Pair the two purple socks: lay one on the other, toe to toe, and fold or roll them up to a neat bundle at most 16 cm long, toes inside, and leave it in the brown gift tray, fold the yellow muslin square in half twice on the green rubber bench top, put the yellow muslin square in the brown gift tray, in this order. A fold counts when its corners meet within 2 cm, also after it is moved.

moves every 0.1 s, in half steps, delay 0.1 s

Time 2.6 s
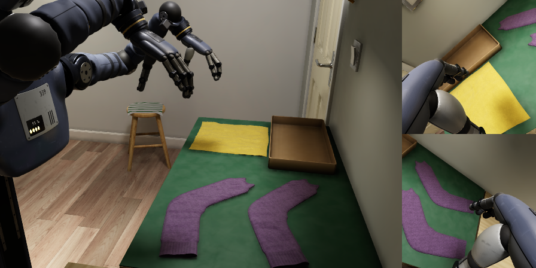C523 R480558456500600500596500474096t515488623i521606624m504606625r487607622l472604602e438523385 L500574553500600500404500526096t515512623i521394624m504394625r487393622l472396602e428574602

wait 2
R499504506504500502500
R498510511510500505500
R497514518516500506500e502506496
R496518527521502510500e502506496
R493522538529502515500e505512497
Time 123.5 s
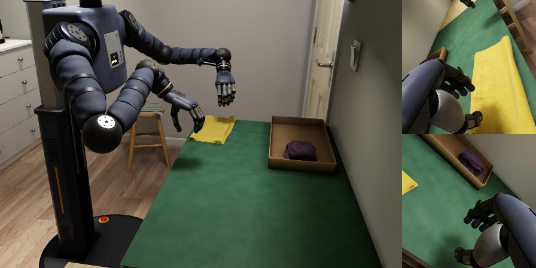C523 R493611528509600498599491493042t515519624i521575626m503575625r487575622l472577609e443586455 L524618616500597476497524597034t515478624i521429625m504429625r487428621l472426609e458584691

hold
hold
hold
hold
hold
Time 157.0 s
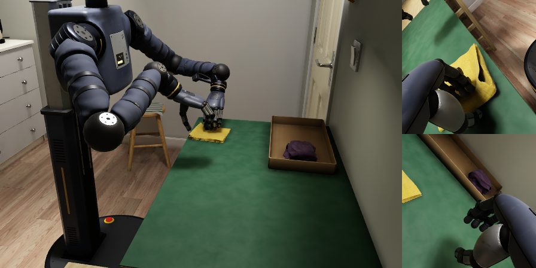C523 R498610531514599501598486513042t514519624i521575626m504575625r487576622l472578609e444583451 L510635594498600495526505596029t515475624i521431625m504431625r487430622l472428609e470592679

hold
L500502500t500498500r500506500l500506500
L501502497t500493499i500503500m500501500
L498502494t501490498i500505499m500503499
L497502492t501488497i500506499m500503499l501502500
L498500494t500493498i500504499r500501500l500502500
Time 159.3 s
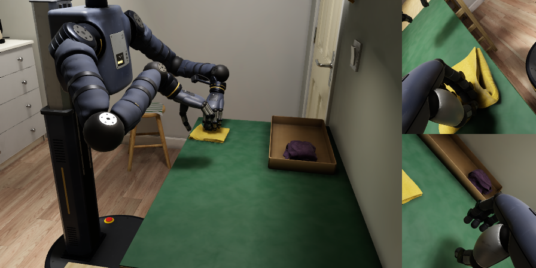C523 R498610531514599501598486513042t514519624i521575626m504575625r487576622l472578609e444583451 L509635590499600496526505596003t515461622i521443624m504442624r487444622l472442609e472594677

L497480499r500501500l500501500
L500468500t501495499r500501500l500501500
L501462502i500502500m500501500r500501500l500501500
L500470500r500501500l500501500
Lt499504503i501500502m500503501r500506500l500505500
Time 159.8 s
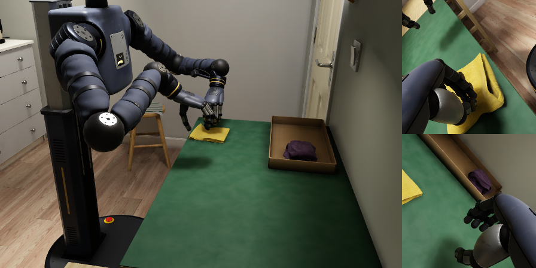C523 R498610531514599501598486513042t514519624i521575626m504575625r487576622l472578609e444583451 L509628590499600496526505596000t516456621i520444624m504444624r487445622l473443609e473592677

L500498500t499503503i501501501r500504500l500504500
Lt500501502i500503501m499504501l500502500
Lt500508500i500495500m499494500r500489500l500492500
L501502502497500499500t500508500m500493500
L502502503t500505500i500497500m500495500r500494500
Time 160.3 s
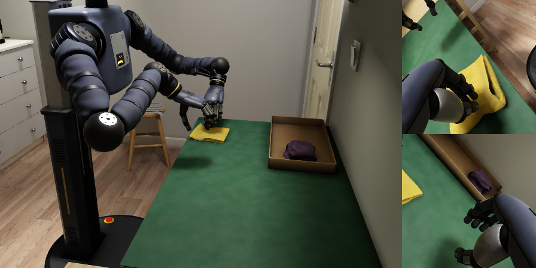C523 R498610531514599501598486513042t514519624i521575626m504575625r487576622l472578609e444583451 L509627590498600495526505596004t515462624i521443626m504444625r487444622l472443609e473592677

L502502503t500507500i500494500m500493500r500494500l500493500
L504502502m500495500l500494500
L504504502t500508500i500492500m500492500r500492500l500492500
L504504502t500504500i500496500m500496500r500496500l500496500
L504502502t500507500i500493500m500494500r500493500l500493500
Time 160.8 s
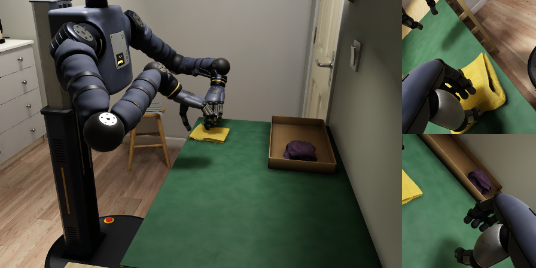C523 R498610531514599501598486513042t514519624i521575626m504575625r487576622l472578609e444583451 L510628591499600494526506596023t515472624i521434626m504434625r487433622l472432609e473592678

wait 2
L500500500i500499500
Lm500499500
hold
L500506500
L500522500498498501500
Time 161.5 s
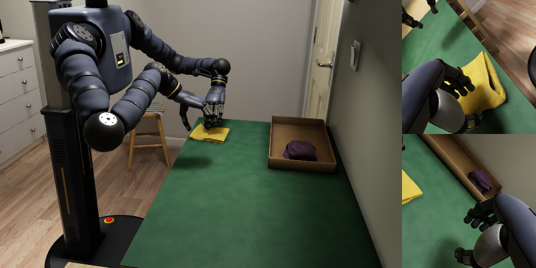C523 R498610531514599501598486513042t514519624i521575626m504575625r487576622l472578609e444583451 L511628591499600494526506596034t515478624i521429626m504429625r487428622l472426609e473592678

L498534501
L498532501
L500522500
L500510500
L500506500
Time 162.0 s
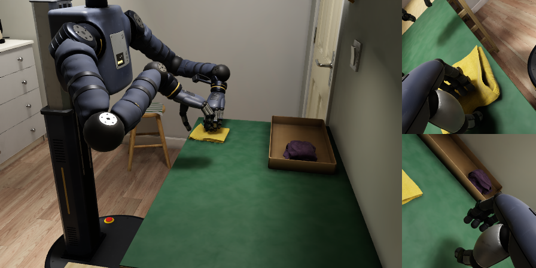C523 R498610531514599501598486513042t514519624i521575626m504575625r487576622l472578609e444583451 L510635591498600494525507597035t515478624i521429626m504428625r487428622l472426609e471594677

hold
hold
Li500501500r500504500l500504500
L499504498t500495499i500504499m500502499r500507500l500506500
L500502496t501489498i500506499m500503499
L498502494t501483496i500508498m500504499
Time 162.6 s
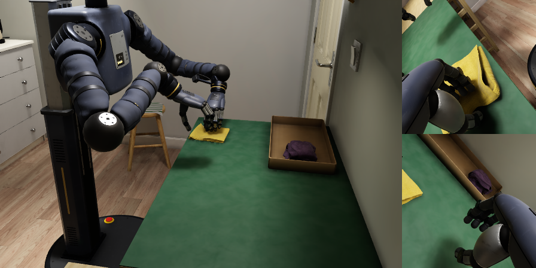C523 R498610531514599501598486513042t514519624i521575626m504575625r487576622l472578609e444583451 L510635591499600494525506597034t515478624i521430625m504429625r487431622l472430609e471594677

L498500494t501489498i500505499l500502500
L498498497t501491498i500506499m500504500r500502500l500503500
L498498497t500493498i500505499m500504499r500503500
L500500496t500493498i500505499m500505499r500503500l501503500
L498502494t500495499i500504500r500503500l501503500
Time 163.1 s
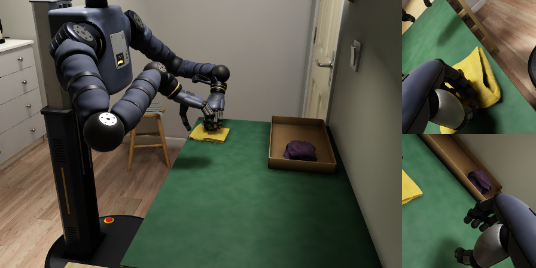C523 R498610531514599501598486513042t514519624i521575626m504575625r487576622l472578609e444583451 L510635590498600494525507597008t516460620i521440623m504435624r487436622l472434609e471594677

L500502496m500503500r500503500l500503500
L500500496t500497499i500503499m500503500r500503500l500503500
L498500494t500496499i499503499m500503500r500503500l500503500
L498502494i499503499m500503500
L498502494r500502500l500502500
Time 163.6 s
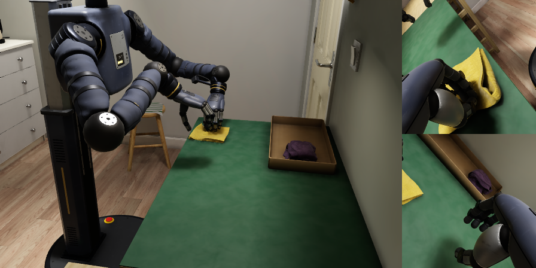C523 R498610531514599501598486513042t514519624i521575626m504575625r487576622l472578609e444583451 L510635589498600494525507597000t516455619i521444623m504440623r487441622l472439609e472595676

Lt501496499i500504499m500502500r500502500l500502500
L498502497i500504499r500502500l500502500
L498502497t501495499i500505499m500501500r500502500l500502500
L498502497m500501500
Lt501494498i500505499m500501500r500502500l500501500
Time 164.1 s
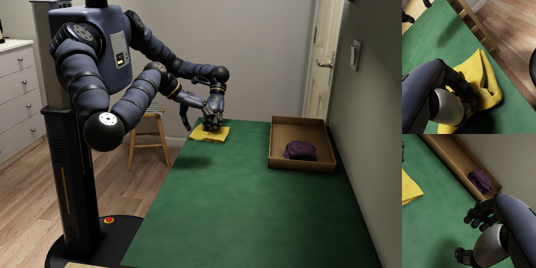C523 R498610531514599501598486513042t514519624i521575626m504575625r487576622l472578609e444583451 L509635588498600494525507597000t516455620i520445623m504443623r487444622l472442609e472595675

Lm500502500l500502500
Lt501493498i500505499
Lr500501499
Lt501492497i500506498m500501500r500502500l500501500
Lt501493497m500501500l500501500
L499504498503502501500t501494498l500501500
Lt501492497m500501500
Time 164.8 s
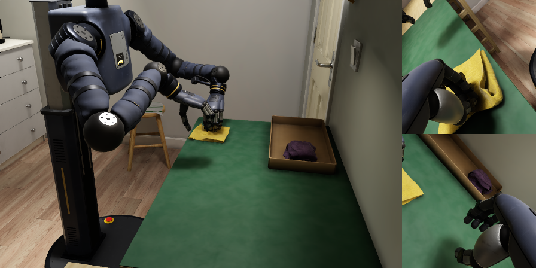C523 R498610531514599501598486513042t514519624i521575626m504575625r487576622l472578609e444583451 L509635587498600494525507597000t515455621i521446624m504446623r487448622l472445609e472595675

Li499506498
Li499506498m500501500r500501500l500501500
Lt502491497i499507498
Lm500502500
hold
Lt502490496i500508497r500501500l500501500
Lm501502499
hold
Li499507497
L499504506t501496499i499503499m500499501r500498500l500498500
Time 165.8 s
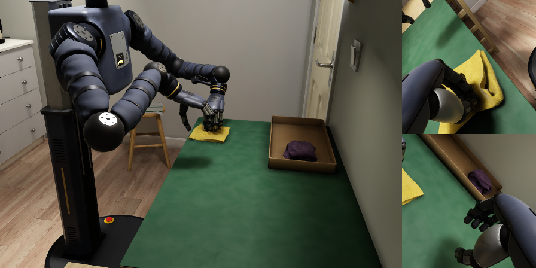C523 R498610531514599501598486513042t514519624i521575626m504575625r487576622l472578609e444583451 L510635587498600494526506596000t515455622i521447624m505448624r487450622l472448609e473595674

L500504507t500507501i500495500m499493501r500493500l500493500
L501504509t500513503i500492501m499491502r501490500l500491500
L501504509i500492501m500492501r501492499l501493500
L501502509t500516502i500490501m500490501r500492500l500493500
L503496508t500517503i500491501m500491501r500494500l500493500
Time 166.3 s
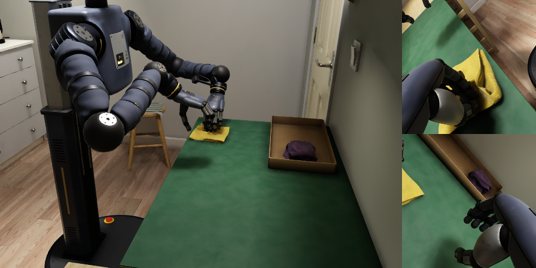C523 R498610531514599501598486513042t514519624i521575626m504575625r487576622l472578609e444583451 L510635588498600494526506596005t515460623i521440625m504440625r488440621l473438609e472595675

L502482506t500520502i500490500m500492500r500494500l500493500
L502472503t500517501i500496500m500496500r500495500l500494500
L500470500t500509500i500498500r500495500l500495500
L497472502497500499500t500500499i500498500m500497500r500495500l500495500
L487478509494498502500t500496500m500498500
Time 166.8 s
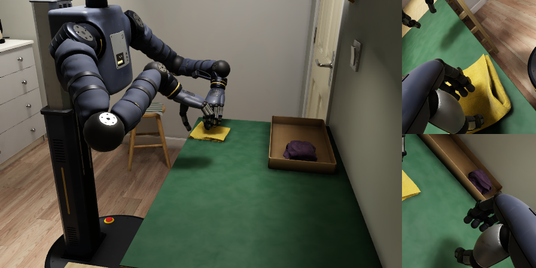C523 R498610531514599501598486513042t514519624i521575626m504575625r487576622l472578609e444583451 L510629589498600494526506596038t515483625i521430625m504430625r488430622l472428609e473593676

L474484514489496502500t500498500i500497500m500497500r500497500l500497500
L463488521485496502500t500499500r500498500
L462492522485496502500
L475496513
hold
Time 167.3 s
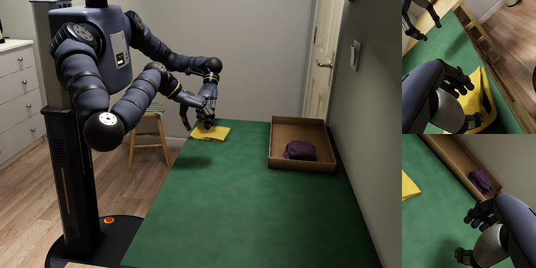C523 R498610531514599501598486513042t514519624i521575626m504575625r487576622l472578609e444583451 L502626593497599484523517596038t515480624i521427625m504427625r488427622l472425609e465590685

hold
hold
L509500499497478502500t500498500i500501500m500501500r500501500l500501500
L515502498494456502500t500493499i500503499m500502499r500502500l500502500
L516502495493446500500t500497500i500502500m500501500
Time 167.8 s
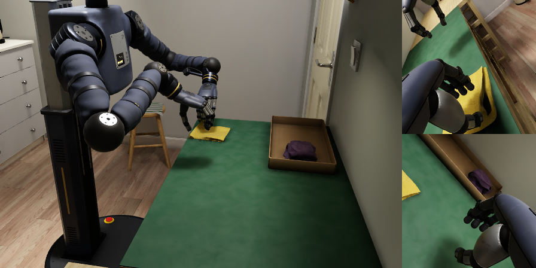C523 R498610531514599501598486513042t514519624i521575626m504575625r487576622l472578609e444583451 L503626593498598482512518598036t515478624i521427625m504427625r488427622l472425609e463590686

L517502494493446500500t500492499i500504500m500502500r500503500l500502500
L517504494493452500500t500499500i500499500m500500501r500502500
L514506496494460499500t500494499i500503500m500502500
L508506497496474500500t500504501i500501500m500502500
L503508498497486499500t500504501
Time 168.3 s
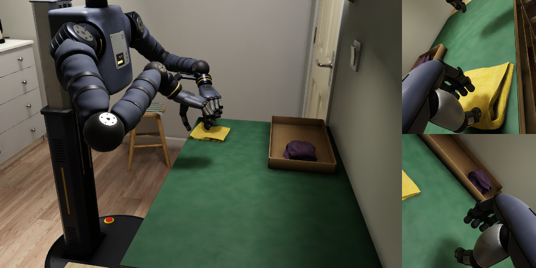C523 R498610531514599501598486513042t514519624i521575626m504575625r487576622l472578609e444583451 L508627591507597477470524592026t515471624i521431625m504429625r488430622l472427609e455590690

L502516499
L500524500
L500530500
L500532500
L500522500
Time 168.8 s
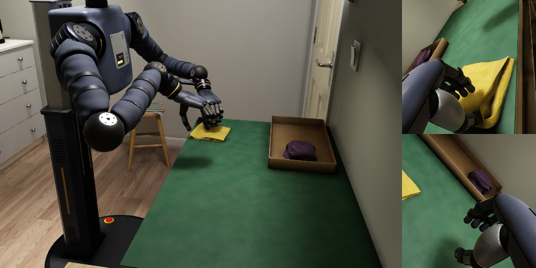C523 R498610531514599501598486513042t514519624i521575626m504575625r487576622l472578609e444583451 L508632591508597477467525591030t515476625i521431625m504431625r488430622l472427609e452592690

hold
Lt499502500
hold
hold
L494506506t499504501
